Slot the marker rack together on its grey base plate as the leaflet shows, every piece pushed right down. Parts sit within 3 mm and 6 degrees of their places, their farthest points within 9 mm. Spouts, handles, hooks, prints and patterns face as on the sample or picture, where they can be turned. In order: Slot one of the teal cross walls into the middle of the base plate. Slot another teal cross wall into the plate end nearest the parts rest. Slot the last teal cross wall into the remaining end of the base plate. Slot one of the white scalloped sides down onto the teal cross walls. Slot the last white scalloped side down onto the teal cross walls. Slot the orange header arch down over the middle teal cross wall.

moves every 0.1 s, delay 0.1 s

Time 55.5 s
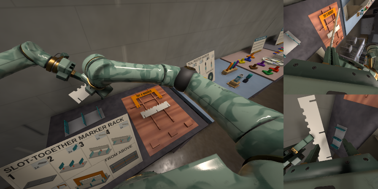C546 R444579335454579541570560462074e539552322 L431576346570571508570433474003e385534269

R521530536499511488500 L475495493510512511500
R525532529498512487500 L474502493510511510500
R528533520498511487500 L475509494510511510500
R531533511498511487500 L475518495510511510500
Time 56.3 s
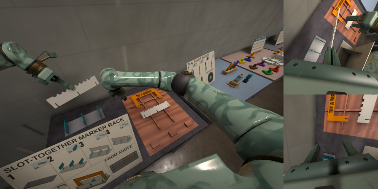C546 R468607354501590543569531435074e539557320 L408586341549586511568470434003e379532263

R537532490498511487500 L478548496508509509500
R537532490498511487500 L479548496508508509500
R537533490498512487500 L479548496508509508500
R535531490498512487500 L482547497507508507500
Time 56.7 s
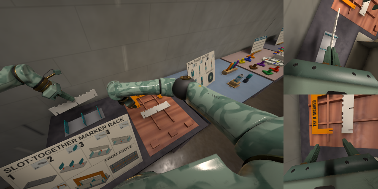C546 R485622350526589538561515422074e541562319 L398607339539591516560488421003e377541260

R532528490498511488500 L488543498505505505500
R527522492498508490500 L493535498503502503500
R520516494498506493500 L497525499502501502500
R511509496499504496500 L499513500
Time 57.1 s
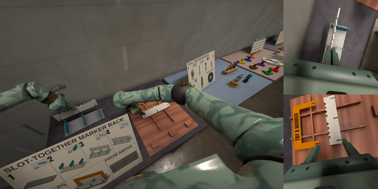C546 R499635346547583529549502413074e541567317 L392627338534592520553498415003e378550259

hold
hold
R500499500
hold
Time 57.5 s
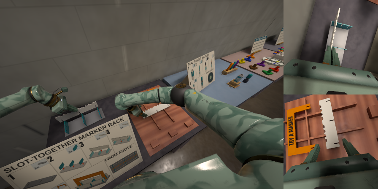C546 R502638345551582526546500411074e540568317 L392630338533592520553500415003e379552260

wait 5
L501499499
hold
hold
R502505500 L502500500501499499500
R503512500 L503502500501499498500
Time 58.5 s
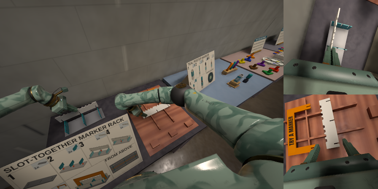C546 R502638345551582526546500411074e540568317 L392630338533592520553500415003e378552260

R503518499500501501500 L502504499
R504522500 L501504500
R504520501 L500505500
R504516501 L500506499
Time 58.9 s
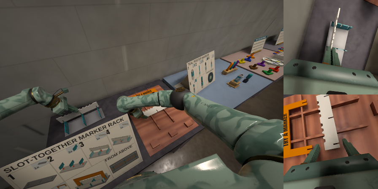C546 R503645346551582526545500411074e540573314 L392632338535591521554499416003e379554259

R503512501 L500509499
R501508500 L500511499
R500504500 L500509499
hold
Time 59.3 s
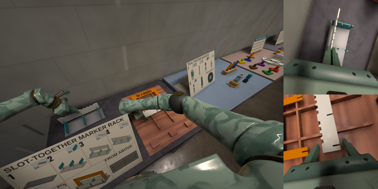C546 R505651346551582526545500411074e539576313 L392635338534591521554499416003e380556260

L501499499
hold
R501499500500500500471
hold
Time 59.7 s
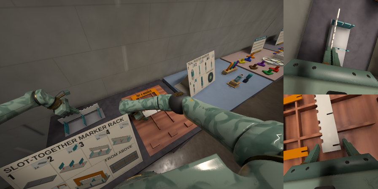C546 R505651346551582526546500411074e539576312 L392636338534591521554499416003e380556260

hold
hold
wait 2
L501502500
L501504500
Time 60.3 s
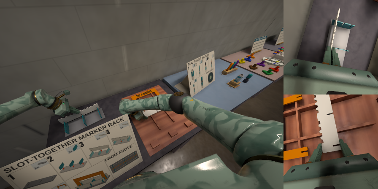C546 R505651346551582526546500411055e539576313 L392636338535591521554499416003e380556260

L501505500
L501506500
L501508500
L501509499500500500500
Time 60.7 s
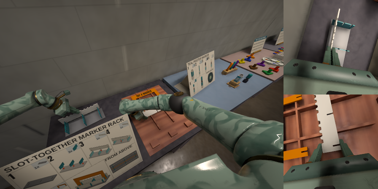C546 R505651346550582526546500411055e539576313 L392636339535591522554499416003e380556261

L501510499
L500511499
hold
hold
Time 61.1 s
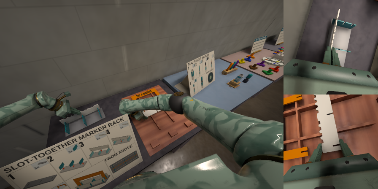C546 R505651346550582526546500411055e539576313 L393639339536590523554500416003e381558261

hold
L500511499
L500518498
L500521498499500501500
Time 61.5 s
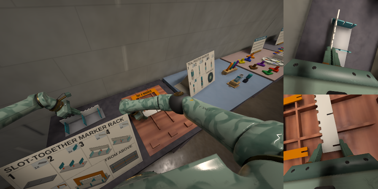C546 R505651346550582526546500411055e539576313 L392641339535591522554500416003e381559261

R499500500 L500519498500500500500
L500516498
hold
hold
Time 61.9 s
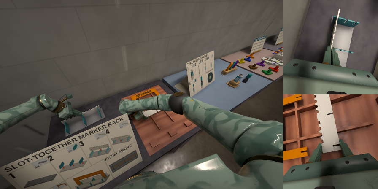C546 R504651347550582526546500411055e538576313 L392643339536590523554500416003e382562263

L500509498
L500502499499500501521
L500501500
L500500500
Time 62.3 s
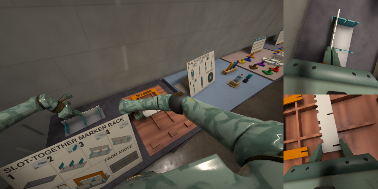C546 R505651346551582526545500411055e539576312 L393643338536591523554500416018e382561261

hold
R501498499 L501497499500500500500
R500491500 L500491499
R499482501 L501482500e493486498
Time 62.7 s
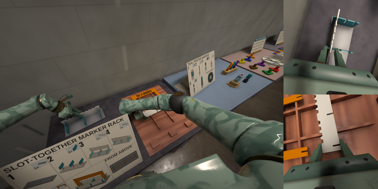C546 R505651346550582526546500411055e540576313 L393642338535591522554500416024e382560261

R496473505501499501500 L506470503499497497500
R490467512502498502500 L510461507499494494500
R479469522504496503500 L517461512498491491500
R469474531506494505500 L521464516497488489500
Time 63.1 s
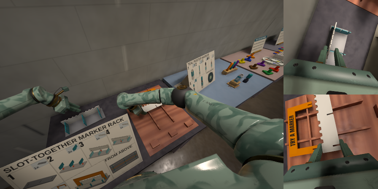C546 R501638350547583529548503412055e541570316 L396628341539589524559496420024e379553260

R465477535507493506500 L523465517497487488500
R464477533507492507500 L524464516497488487500
R463473526508490508500 L524463514496488486500
R461469519509489509500 L524461513495489486500
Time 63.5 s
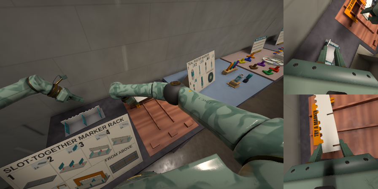C546 R486628364536584542556516419055e532565316 L406613348550582528572479433024e380549262

R461467508510489510500 L524461511495490487500
R462466497510489510500 L524458510494490486500
R466465486510489510500 L524458507493490486500
R468464478510489510500 L525456507493491486500
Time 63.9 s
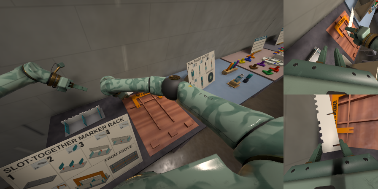C546 R469613366515580558565536433055e529559317 L417595354561573531575458449024e381545264

R469465475510489510500e504488504 L525456505492492486500
R469465474509488510500e500487503 L525455503492492486500
R469466473509489510500e498488502 L525460502492493487500
R469465473509489510500 L525467503493495488500
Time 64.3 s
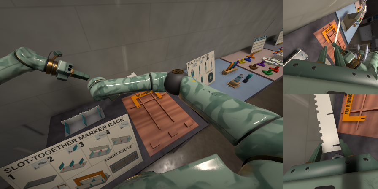C546 R454597355492571570568555452055e531553319 L428576356571563531570438465024e382539266

R472468475509490509500 L522484505496497492500
R475470478508491508500 L517499505
R480477483506493506500 L510503503
R486484488504495504500 L503501501500500500500
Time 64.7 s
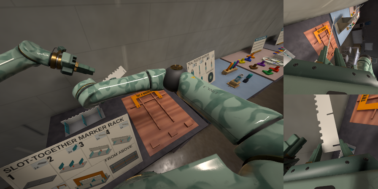C546 R442583345473559576565569470055e528549319 L436570358576558531565430472024e384538269

R493492493
R499497498501499501500
hold
R501500500
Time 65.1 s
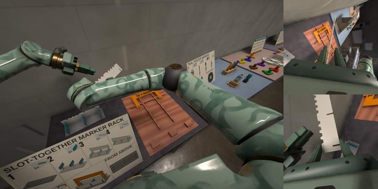C546 R440580342468556576564572474055e527548318 L437570358576558531565430472024e385538269

hold
hold
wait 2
L506504502499500497500
L513510504497500495500
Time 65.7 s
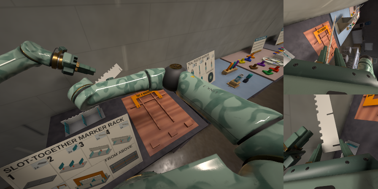C546 R440580342468556576564572474055e527548318 L436570358576558531565430472024e385538269

L518515507497500496500
L522516508499500497500e512507510
L519512506e510505508
L512507504
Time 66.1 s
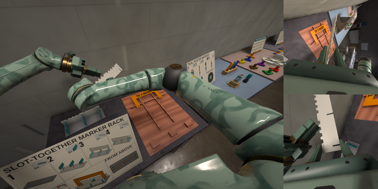C546 R440580342468556576564572474055e527548318 L444576361579554529560425474024e389542273

L506504502500499500500
hold
hold
L500499499
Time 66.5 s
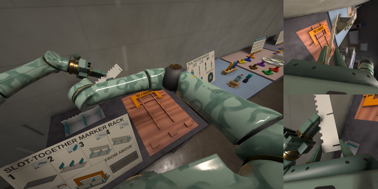C546 R440581342468556576564572474055e527548318 L447579363579553529560424475024e391544275

L500499499500500500476
hold
hold
hold
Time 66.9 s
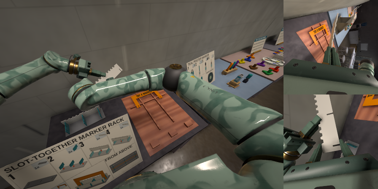C546 R440581342468557576565571474055e527548318 L447579363579554530561425474003e391544275

hold
hold
R500500500501501501520
hold
hold
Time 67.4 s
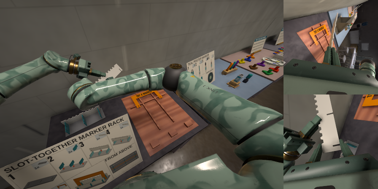C546 R440581342469557576565571473060e527548318 L447579363579554530561425473003e391544275

R500499499501500501500
R502496496
R505492490
R508485481 L498500497501501501500
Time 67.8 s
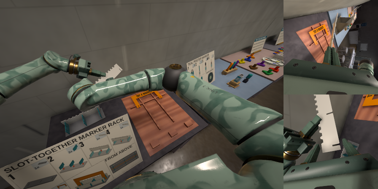C546 R440580342469556576565572474075e527548318 L447579363579553529560424475003e391544275

R511478472 L494501493502503503500
R512481473499498499500 L488503488505505506500
R509490482497494496500 L482505484507506508500
R505504499496490494473 L477506480508508510500
